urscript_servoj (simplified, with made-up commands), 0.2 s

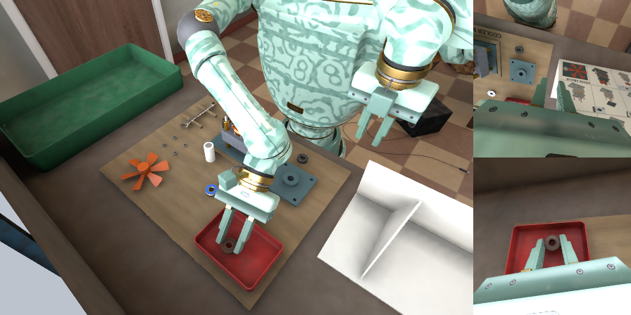R joints 105 -15 -114 65 -146 70 71, 629 152 857, 70 13 -70, 18 -98 0, 31. L joints 150 65 -114 137 151 -110 103, 355 261 1010, 1 0 -100, -1 100 0, 21. Torso joints 225. Base. Camera 777 320 1375, -47 -44 -76, -66 75 -3
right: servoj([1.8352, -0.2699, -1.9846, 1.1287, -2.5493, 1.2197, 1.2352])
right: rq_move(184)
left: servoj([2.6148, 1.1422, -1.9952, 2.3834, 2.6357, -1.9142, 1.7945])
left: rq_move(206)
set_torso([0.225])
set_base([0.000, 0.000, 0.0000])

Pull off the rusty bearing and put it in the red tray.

right: servoj([1.8166, -0.2733, -1.9934, 1.1192, -2.5618, 1.2112, 1.2452])
right: rq_move(255)
set_base([0.000, 0.000, -0.0002])
